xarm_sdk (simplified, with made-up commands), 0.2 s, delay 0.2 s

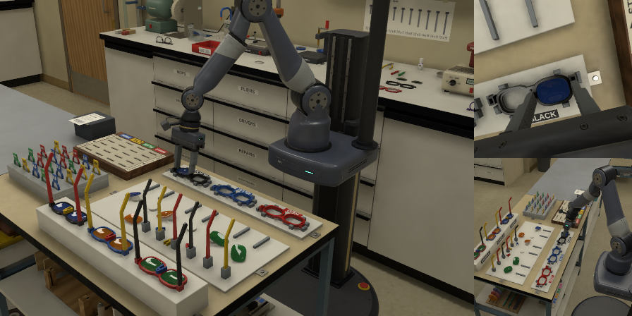R 439 -219 31, 21 1 -98, 0 -100 -1, 58. Base. Camera 1452 892 730, -69 -60 -41, -66 75 1
arm.set_servo_cartesian([438.7, -219.2, 30.7, -179.6, -12.1, -0.1])
arm.set_gripper_position(444)
base.move(0.0, 0.0, 0.0)

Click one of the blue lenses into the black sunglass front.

arm.set_servo_cartesian([439.9, -218.4, 36.0, -179.6, -9.0, -0.1])
arm.set_gripper_position(166)
